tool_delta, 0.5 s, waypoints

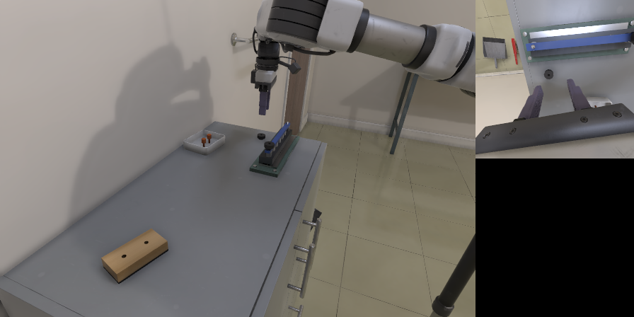R 92 304 893, 0 100 -1, -26 -1 -97, 46. Base. Camera 419, 2 48 88, 100 -3 0

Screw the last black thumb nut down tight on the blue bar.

R495481548501501382500 B500500500
